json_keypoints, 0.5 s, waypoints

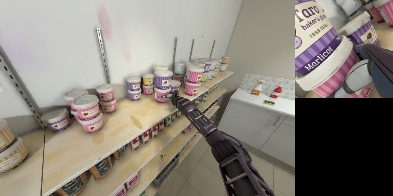R 742 -253 1374, 70 69 -18, 71 -71 0, 81, tips 13 -9 104, 17 97 99, 3 96 102, -10 94 100, -24 89 85. Base. Head -11 28. Camera 140 -23 1684, 87 -17 -47, -19 -98 0
{"arm": {"points": [658.4, -335.8, 1396.1, 706.6, -216.9, 1374.4, 777.5, -288.3, 1374.1], "thumb": [12.9, -8.6, 103.5], "index": [17.3, 96.8, 99.5], "middle": [3.4, 95.6, 101.8], "ring": [-10.4, 94.5, 99.8], "little": [-23.7, 88.8, 84.6]}, "base": [0.0, 0.0, 0.000], "head": [-0.191, 0.488]}

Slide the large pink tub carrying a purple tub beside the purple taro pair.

{"arm": {"points": [689.6, -273.6, 1396.1, 738.6, -155.7, 1374.6, 807.4, -224.7, 1374.2], "thumb": [14.0, 25.9, 105.8], "index": [17.2, 78.7, 105.5], "middle": [3.4, 83.0, 104.3], "ring": [-9.7, 87.0, 102.0], "little": [-23.8, 87.9, 85.3]}, "base": [0.0, -0.1, 0.000], "head": [-0.189, 0.488]}
